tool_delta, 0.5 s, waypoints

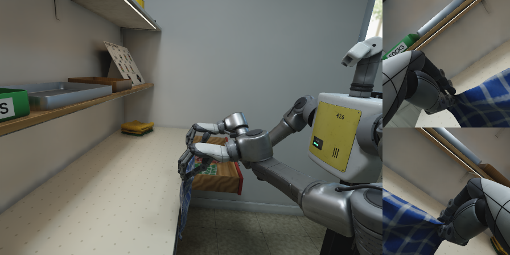R 17 326 887, -52 86 2, -86 -52 3, 0, tips 16 36 134, 25 51 135, 7 53 136, -12 52 131. L 4 311 599, -52 85 2, 85 52 -4, 0, tips 17 -41 134, 25 -56 136, 6 -56 135, -11 -52 131. Base. Camera 1313, 2 26 97, 100 -7 0

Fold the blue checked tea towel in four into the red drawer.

R501535530505500500500t501512497i498494497m499494498r500500500 L498465533495500500500t501489496i498508497m500503498r500499500 B500500500
